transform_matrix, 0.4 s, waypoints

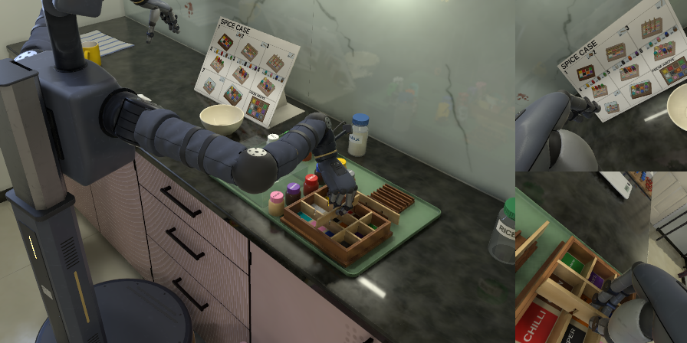R 370 -605 76, -8 3 -100, -21 -98 -2, 0, tips 14 40 125, 24 54 126, 6 55 125, -10 43 56, -22 42 51. L 479 149 334, 0 0 -100, -100 0 0, 96, tips 15 12 123, 21 -106 124, 4 -106 125, -13 -107 122, -28 -104 102. Base. Camera -621 -1148 960, 63 52 -57, 64 -77 0
right matrix: 0.975 -0.208 -0.077 0.370 -0.206 -0.978 0.033 -0.605 -0.082 -0.016 -0.997 0.076; gripper: 0.000; thumb: 0.014 0.040 0.125; index: 0.024 0.054 0.126; middle: 0.006 0.055 0.125; ring: -0.010 0.043 0.056; little: -0.022 0.042 0.051
left matrix: 0.000 -1.000 0.000 0.479 -1.000 0.000 0.000 0.149 0.000 0.000 -1.000 0.334; gripper: 0.096; thumb: 0.015 0.012 0.123; index: 0.021 -0.106 0.124; middle: 0.004 -0.106 0.125; ring: -0.013 -0.107 0.122; little: -0.028 -0.104 0.102
base: 0.000 0.000 0.000

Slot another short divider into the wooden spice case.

right matrix: 0.974 -0.207 -0.086 0.370 -0.211 -0.977 -0.033 -0.601 -0.077 0.050 -0.996 0.072; thumb: 0.017 0.055 0.119; index: 0.021 0.045 0.122; middle: 0.006 0.049 0.123; ring: -0.010 0.042 0.056
